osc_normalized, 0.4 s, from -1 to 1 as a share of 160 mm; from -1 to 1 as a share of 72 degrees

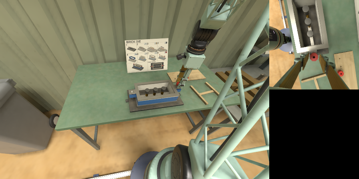R 507 -226 145, 1 1 -100, 94 -35 0, 50. Base. Head -11 48. Camera 57 195 648, 66 -13 -74, -19 -98 0

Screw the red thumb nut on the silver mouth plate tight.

[0.000, 0.000, 0.000, 0.001, 0.000, 0.488, 0.43, 0.000, 0.000, 0.000, 0.000, 0.000]
